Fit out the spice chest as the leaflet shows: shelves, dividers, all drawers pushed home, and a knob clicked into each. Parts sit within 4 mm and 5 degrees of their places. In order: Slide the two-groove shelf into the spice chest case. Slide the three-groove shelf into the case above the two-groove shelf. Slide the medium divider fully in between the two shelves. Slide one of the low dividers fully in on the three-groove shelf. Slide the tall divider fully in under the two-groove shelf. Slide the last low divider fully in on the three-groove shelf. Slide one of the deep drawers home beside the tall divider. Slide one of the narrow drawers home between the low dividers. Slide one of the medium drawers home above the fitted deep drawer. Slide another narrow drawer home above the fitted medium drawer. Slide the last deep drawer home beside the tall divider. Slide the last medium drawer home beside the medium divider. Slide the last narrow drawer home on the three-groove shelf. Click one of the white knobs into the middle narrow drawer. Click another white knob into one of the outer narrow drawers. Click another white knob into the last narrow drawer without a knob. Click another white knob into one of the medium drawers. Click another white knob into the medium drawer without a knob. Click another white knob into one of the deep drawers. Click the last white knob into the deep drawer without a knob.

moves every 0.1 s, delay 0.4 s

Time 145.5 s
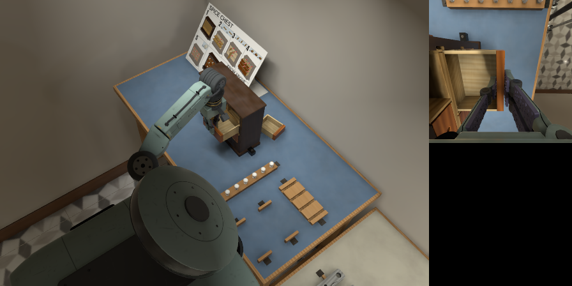C555 R500791469500600500419500442012e447753400

R513500509500500500510
hold
R501500501
hold
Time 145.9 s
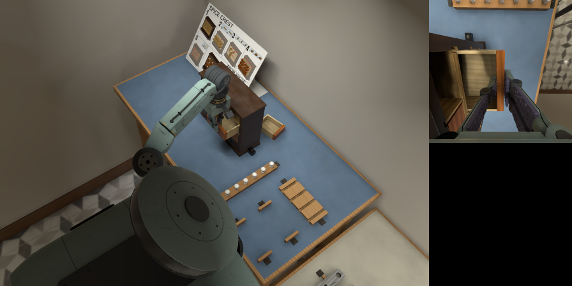C555 R505791473500600499419499442012e451753403

R500491500
R500475500
R496472497503501497500
R489485492507501491500
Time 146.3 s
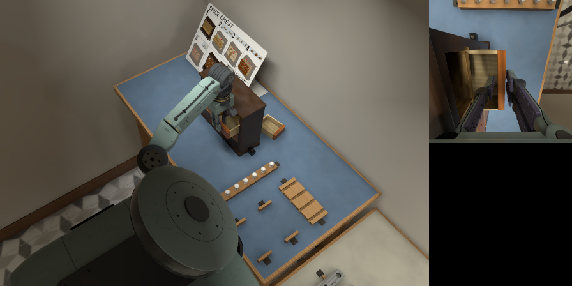C555 R507791474500600499419499442023e454753406

R481499488510500486500
R477507485511500484500
R481516486511500484500
R490526493510500484500
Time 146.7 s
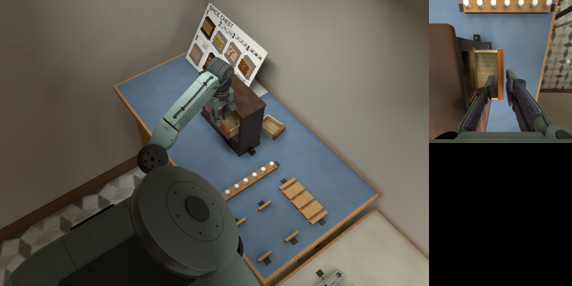C555 R507783474501600501418502442023e454751405

R504527503508500487500
R518516512505500493500
R526505518502500498500
R529501520
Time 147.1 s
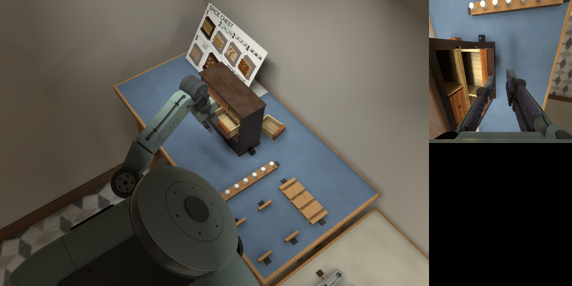C555 R498787468525595518422531445023e435761391

R523501517
R516501511
R509500507
R506500504
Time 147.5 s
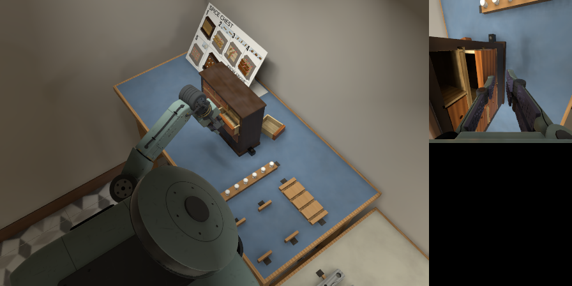C555 R506793474534591524426542448023e432772392

R505500504
hold
R501501501
hold
